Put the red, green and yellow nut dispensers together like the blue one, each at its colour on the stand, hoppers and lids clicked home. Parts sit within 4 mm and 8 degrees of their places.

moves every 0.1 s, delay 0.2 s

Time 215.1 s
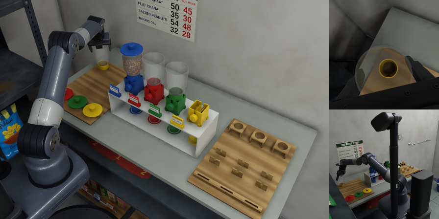C544 R414730610493589545599501513087e406655502

R497470477
R497467465
R499468457
R502470453
R504472450
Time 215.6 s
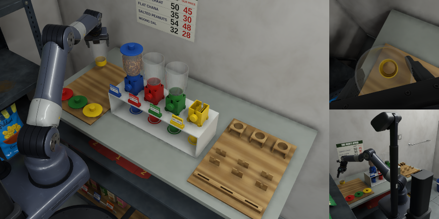C544 R413718601493589545599501513087e404643493

R506473449
R508475450
R511476449
R512477450
R514478449
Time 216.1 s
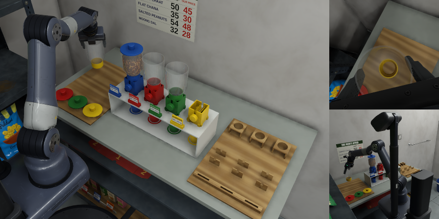C544 R415703575493589545599501513087e403623470

R515479450
R518480450
R519481451
R521481451
R521482452
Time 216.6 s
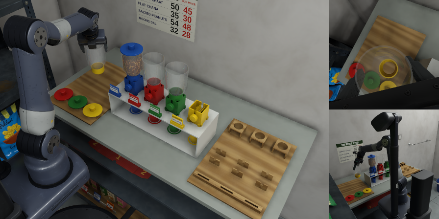C544 R423692549493589545599501513087e400613446

R523483452
R525484453
R526484454
R528484454
R530485455
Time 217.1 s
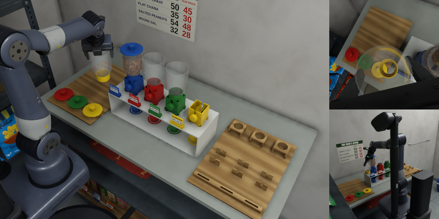C544 R434682523493589545599500513087e394610426

R531486456
R533487458
R536487459
R538488460
R539489462
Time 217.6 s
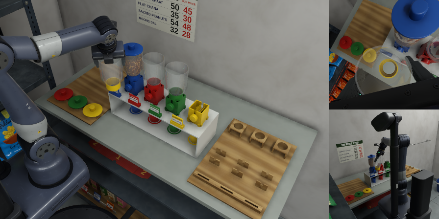C544 R449675498494589545599500514087e387610420

R542490464
R544491466
R547492469
R549493472
R551495476
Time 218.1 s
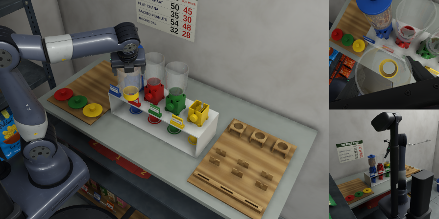C544 R470669478494589545599500514087e394610425

R553497480
R554499487
R555501493
R554504501
R554506509
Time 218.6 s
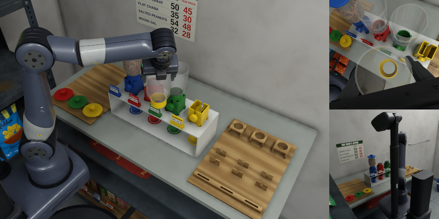C544 R498667466493589545599500514087e418613428

R550509517
R546512522
R538515525
R528517524
R516516517
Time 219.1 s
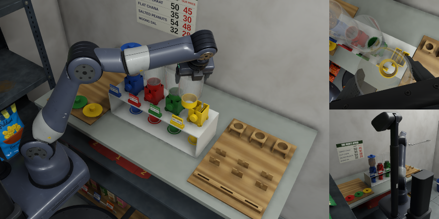C544 R526671471493589544599501514087e446627432

R507514508
R501508502
hold
hold
hold
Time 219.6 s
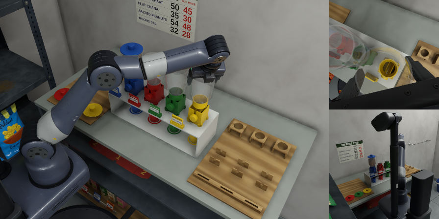C544 R535680479494589545599500513087e455636436

hold
hold
R498499500
R497499500
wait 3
R499500499
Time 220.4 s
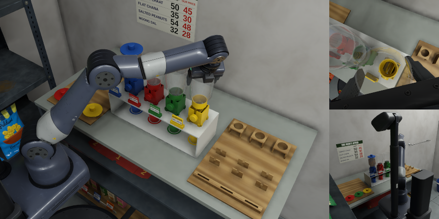C544 R534680479494589545599500514087e455635436

R500502498
R500503498
R499504499
R499504499
R499504499
R499505499
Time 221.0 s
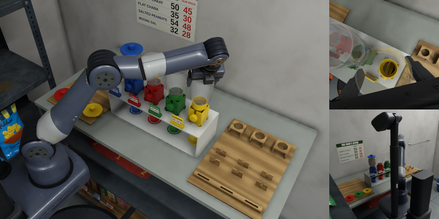C544 R534681479494589545599500514087e455635436

R499505500
R499508500
R499510500
R499512500
R500515500
